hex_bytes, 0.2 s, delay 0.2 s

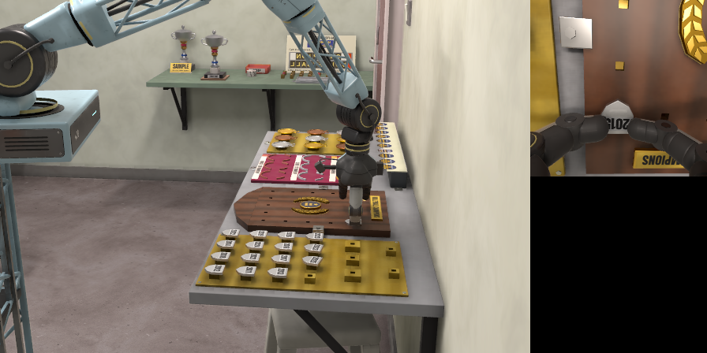R 223 623 1597, 1 100 5, 11 -5 99, 18, tips 0 -22 158, 30 124 157, 0 19 160, -30 124 157. Base. Camera 651, 0 30 95, 100 0 0

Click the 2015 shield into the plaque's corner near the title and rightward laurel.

8027FD846800800800E618007F67F78007EF8118008008008007EF811800800800
